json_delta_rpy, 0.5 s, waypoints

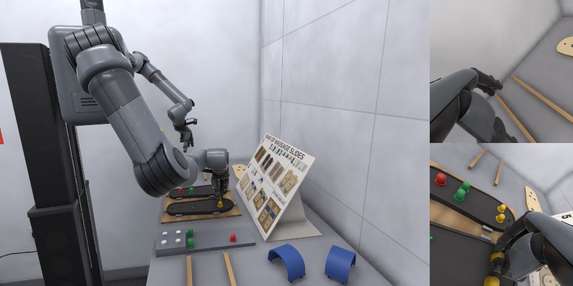R 419 44 48, 1 1 -100, 40 92 1, 6, tips 17 35 123, 25 58 124, 6 58 125, -14 43 56. L 360 404 173, 0 0 -100, -40 -92 -1, 96, tips 17 12 122, 29 -106 124, 6 -107 125, -13 -40 67. Base. Camera 174 -812 479, 26 94 -23, 96 -27 -3

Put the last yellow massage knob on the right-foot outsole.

{"right": {"position": {"x": 0.0, "y": 1.5, "z": -9.5}, "grip": 0.00, "thumb": {"thumb_x": 0.9, "thumb_y": 13.2, "thumb_z": -4.4}, "index": {"index_x": -1.0, "index_y": -6.1, "index_z": -2.1}, "middle": {"middle_x": 0.0, "middle_y": -7.3, "middle_z": -3.2}, "ring": {"ring_x": 0.2, "ring_y": -0.4, "ring_z": 0.2}}, "left": {"position": {"x": 0.0, "y": 0.2, "z": -0.1}, "thumb": {"thumb_x": 0.1, "thumb_y": 0.1, "thumb_z": 0.2}, "index": {"index_x": -0.4, "index_y": -0.2, "index_z": 0.3}, "middle": {"middle_x": 0.0, "middle_y": -0.2, "middle_z": 0.0}, "ring": {"ring_x": -0.2, "ring_y": 0.1, "ring_z": -0.4}}, "base": {"forward": -0.1, "left": 0.0, "turn_left": 0.0}}
